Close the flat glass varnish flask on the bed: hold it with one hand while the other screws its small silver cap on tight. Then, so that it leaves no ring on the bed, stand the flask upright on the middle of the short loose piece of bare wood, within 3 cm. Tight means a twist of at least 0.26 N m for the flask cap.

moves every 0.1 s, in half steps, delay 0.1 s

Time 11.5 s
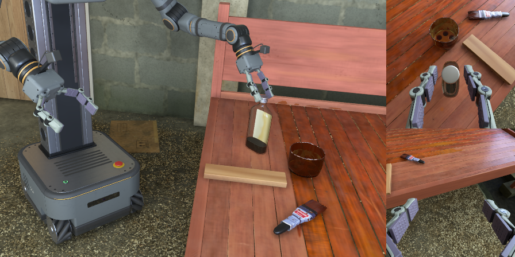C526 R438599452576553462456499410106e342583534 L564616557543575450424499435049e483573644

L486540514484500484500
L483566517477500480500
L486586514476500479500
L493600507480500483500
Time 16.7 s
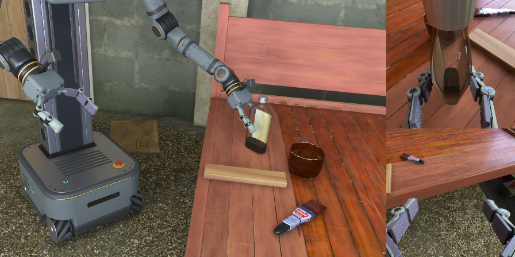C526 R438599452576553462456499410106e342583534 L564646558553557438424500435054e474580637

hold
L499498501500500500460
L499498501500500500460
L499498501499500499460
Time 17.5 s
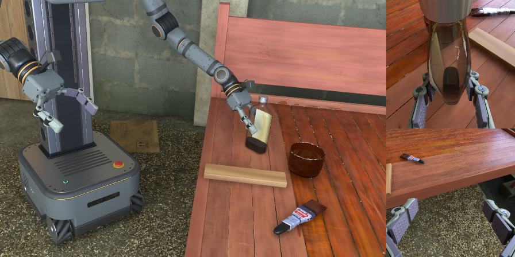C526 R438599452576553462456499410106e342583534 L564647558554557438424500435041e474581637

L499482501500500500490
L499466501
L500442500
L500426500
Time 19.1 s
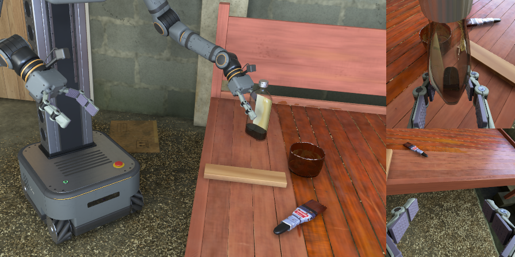C526 R441598453576556466474477406106e344583533 L561632554547558433418501443041e475578645

R541474521405404564500 L423454415506568494500
R541472521404400562500 L416452408506574494500
R541472521405396561500 L412448404506576494500
R541472521407392557500 L406450398507576496500
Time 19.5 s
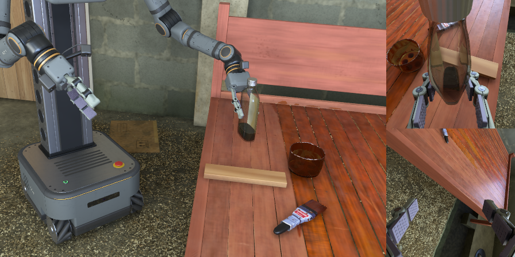C526 R448594457571565473534435432106e355583531 L549626541522560423403505476041e477578640

R541472521408390555500 L402450394507576496500
R541472521414386553500 L394452386507576496500
R541472521415384551500 L388454377508574494500
R541472521420380550500 L382458372507568496500
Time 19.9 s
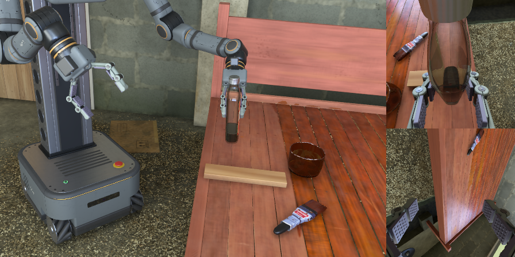C526 R454591460564574479576435501106e369581530 L534619524492563423402508517041e479578626

R541472521422378547500 L379462369508562497500
R541472521425374544500 L379468369507554499500
R542472523428372541460 L381472370507546499500
R541472524431368538460 L391476383506538497500
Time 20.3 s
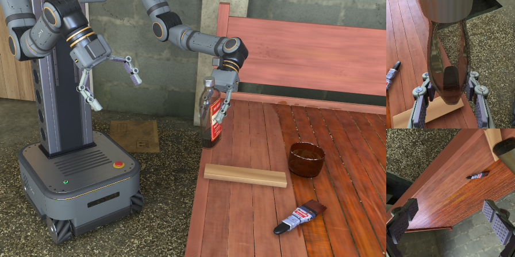C526 R461587463555582485563470572106e382577528 L516614503468567433413508549041e478574603

R541472524434366536460 L404480398504530499500
R541472524438364534460 L425484422503522497500
R542470523442362533461 L445488442501516499500
R542470523446360528500 L466490466501510499500
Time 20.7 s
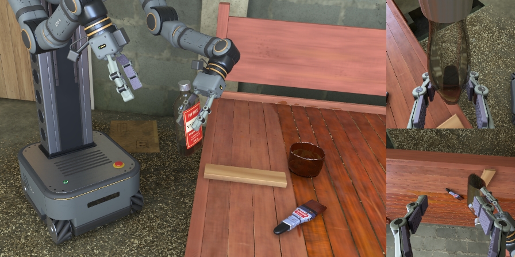C526 R468583466546588492499510600072e393570527 L502612487459569441422507563041e475565585

R542470523449358526500
R540472523452356523500
R540470523455354520500
R541470524460352517500
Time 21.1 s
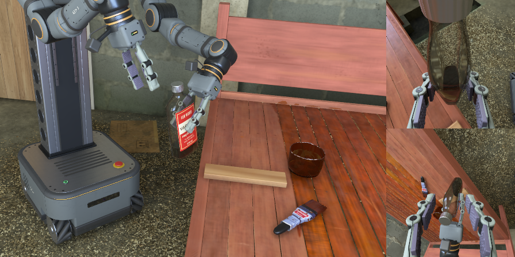C526 R475579469536593499429528564054e402561524 L499612483457570443425507565041e474562581

R541470521465352513500
R541472524468350513500
R541472524472352511500
R547480530475364511500
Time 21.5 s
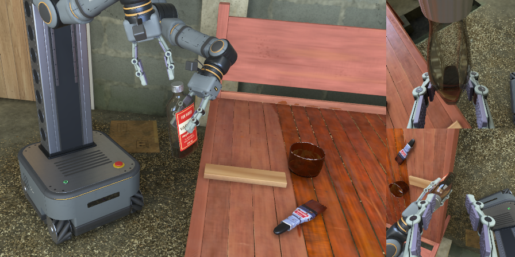C526 R482575472526596506404526487054e409549521 L499612483457570443424507565041e474562581

R550488532479384510500
R547500535486422506500
R537506531490458501500
R523506523496484499500
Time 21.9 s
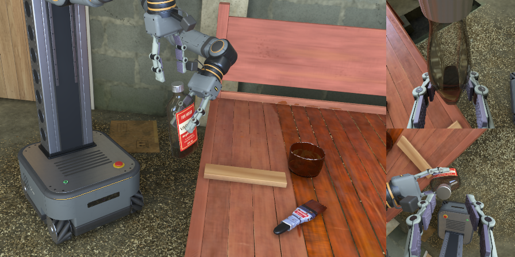C526 R490573477515598509428517432054e416534520 L499612483457570443424507565041e474562581

hold
hold
hold
hold
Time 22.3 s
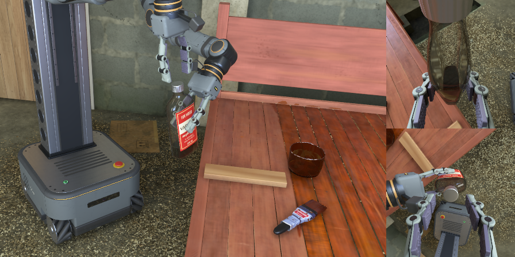C526 R492574479515598508431516429054e417532521 L499612483457570443425507565041e474562581

hold
hold
R493496504
R492496506
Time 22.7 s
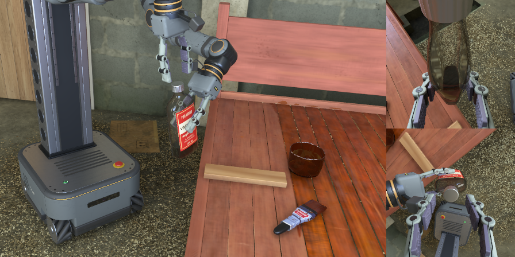C526 R492574479516598508431517430054e417532521 L499612483457570443424507565041e474562581

hold
hold
hold
hold
